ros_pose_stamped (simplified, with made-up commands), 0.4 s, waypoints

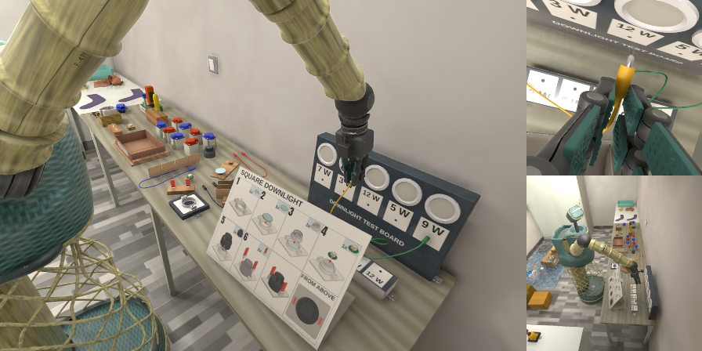R 806 -476 284, 27 -4 -96, 8 -99 7, 11. Base. Camera 203 -853 685, 51 68 -53, 81 -58 4
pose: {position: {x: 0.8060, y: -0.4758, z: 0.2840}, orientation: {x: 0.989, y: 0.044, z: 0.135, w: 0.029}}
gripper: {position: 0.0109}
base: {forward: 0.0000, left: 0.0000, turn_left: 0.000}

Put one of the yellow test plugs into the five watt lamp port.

pose: {position: {x: 0.8286, y: -0.5834, z: 0.1729}, orientation: {x: 0.996, y: 0.044, z: 0.072, w: 0.007}}
gripper: {position: 0.0000}
base: {forward: 0.0001, left: 0.0000, turn_left: 0.000}
